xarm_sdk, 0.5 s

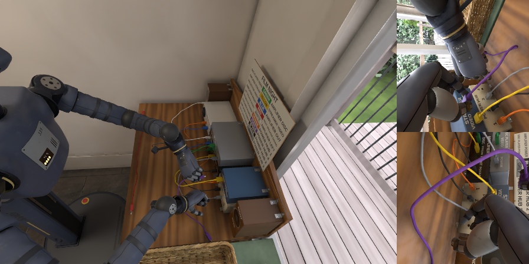R 656 -143 55, 56 -29 -78, 46 89 0, 16, tips 15 26 125, 15 69 126, 6 44 74, -10 40 66, -21 39 60. L 640 -50 163, 64 -1 -76, 1 100 0, 2, tips 15 -35 124, 17 -57 126, 7 -45 62, -10 -43 56, -22 -42 50. Base. Camera 531 -439 870, 14 66 -74, 99 -12 9
right.set_servo_cartesian([655.7, -143.4, 54.7, 179.8, 39.0, 152.7])
right.set_gripper_position(140)
right.move_thumb(15.3, 25.5, 124.6)
right.move_index(15.0, 69.0, 125.7)
right.move_middle(6.5, 43.6, 74.2)
right.move_ring(-9.8, 40.3, 65.7)
right.move_little(-21.4, 39.3, 59.6)
left.set_servo_cartesian([639.9, -50.3, 162.6, -179.9, 40.1, 179.3])
left.set_gripper_position(14)
left.move_thumb(15.3, -34.8, 124.4)
left.move_index(16.7, -57.4, 126.1)
left.move_middle(6.7, -45.2, 62.0)
left.move_ring(-10.0, -43.3, 55.7)
left.move_little(-21.9, -42.3, 50.4)
base.move(0.0, 0.0, 0.0)

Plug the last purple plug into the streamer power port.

right.set_servo_cartesian([658.3, -174.6, 57.7, 179.3, 39.0, 138.6])
right.set_gripper_position(139)
right.move_thumb(15.9, 25.4, 124.5)
right.move_index(14.8, 69.1, 125.7)
right.move_middle(5.7, 43.7, 73.9)
right.move_ring(-9.9, 40.2, 65.6)
right.move_little(-21.3, 39.3, 59.8)
left.set_servo_cartesian([639.8, -50.3, 162.6, -179.9, 40.1, 179.3])
left.set_gripper_position(0)
left.move_thumb(17.0, -48.1, 120.3)
left.move_index(18.6, -42.7, 120.5)
left.move_middle(6.6, -45.1, 62.3)
left.move_ring(-10.1, -43.8, 55.2)
left.move_little(-21.5, -42.2, 50.4)
base.move(0.2, 0.0, 0.0)
